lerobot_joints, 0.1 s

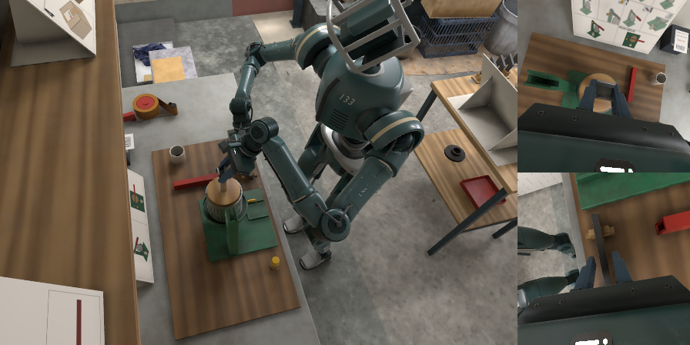R joints 34 50 -58 119 -112 64 -26, 366 -104 905, 8 51 -86, 99 -15 0, 31. L joints 78 29 -61 109 -125 99 58, 525 85 1154, 56 -8 -82, -15 -99 0, 26. Torso joints 472. Base. Camera 691 644 2050, -25 -49 -83, -92 39 5
{"right_j1.pos": 34.2, "right_j2.pos": 50.3, "right_j3.pos": -57.7, "right_j4.pos": 119.3, "right_j5.pos": -112.1, "right_j6.pos": 64.5, "right_j7.pos": -26.0, "right_grip.pos": 28, "left_j1.pos": 78.1, "left_j2.pos": 28.8, "left_j3.pos": -61.2, "left_j4.pos": 109.0, "left_j5.pos": -125.4, "left_j6.pos": 99.1, "left_j7.pos": 58.4, "left_grip.pos": 24, "t1.pos": 472.5, "forward.pos": 0.0, "left.pos": 0.0, "turn_left.pos": 0.0}

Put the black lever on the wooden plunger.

{"right_j1.pos": 33.3, "right_j2.pos": 48.7, "right_j3.pos": -58.7, "right_j4.pos": 117.6, "right_j5.pos": -114.1, "right_j6.pos": 63.4, "right_j7.pos": -26.2, "right_grip.pos": 25, "left_j1.pos": 74.7, "left_j2.pos": 29.9, "left_j3.pos": -63.2, "left_j4.pos": 110.5, "left_j5.pos": -128.4, "left_j6.pos": 96.4, "left_j7.pos": 59.3, "left_grip.pos": 1, "t1.pos": 473.1, "forward.pos": -0.1, "left.pos": 0.1, "turn_left.pos": 0.0}
